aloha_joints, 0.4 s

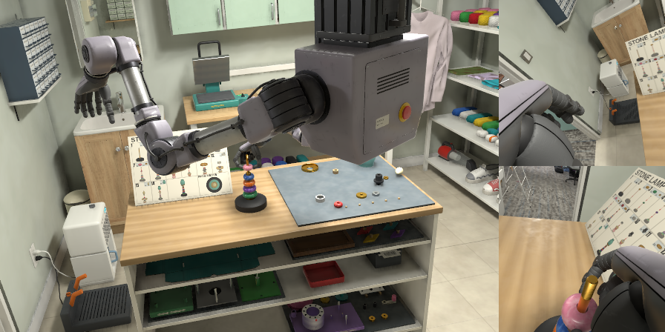R joints 37 -4 62 31 -77 -23, 625 -115 162, -23 30 -93, 85 52 -4, 22, tips 16 21 108, 23 71 110, 5 44 66, -12 42 59, -28 39 54. L joints 57 26 95 27 -114 3, 593 425 535, 0 0 -100, -100 0 0, 96, tips 15 12 123, 26 -105 124, 5 -106 125, -16 -106 122, -40 -102 103. Torso joints 801. Base. Camera -663 881 901, 72 -56 -41, -64 -77 -8
[0.991, 0.461, 1.662, 0.477, -1.998, 0.044, 1.00, 0.015, 0.012, 0.123, 0.026, -0.105, 0.124, 0.005, -0.106, 0.125, -0.016, -0.106, 0.122, -0.040, -0.102, 0.103, 0.649, -0.067, 1.078, 0.541, -1.345, -0.404, 0.23, 0.016, 0.021, 0.108, 0.023, 0.071, 0.110, 0.005, 0.044, 0.066, -0.012, 0.042, 0.059, -0.028, 0.039, 0.054, 0.801, 0.000, 0.000, 0.000]

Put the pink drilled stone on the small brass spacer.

[0.991, 0.461, 1.662, 0.478, -1.997, 0.044, 1.00, 0.015, 0.012, 0.123, 0.026, -0.105, 0.124, 0.005, -0.106, 0.125, -0.016, -0.106, 0.122, -0.040, -0.102, 0.103, 0.653, -0.065, 1.025, 0.548, -1.304, -0.431, 0.23, 0.016, 0.020, 0.108, 0.023, 0.072, 0.110, 0.005, 0.044, 0.066, -0.012, 0.042, 0.059, -0.028, 0.039, 0.053, 0.801, 0.000, 0.000, 0.000]
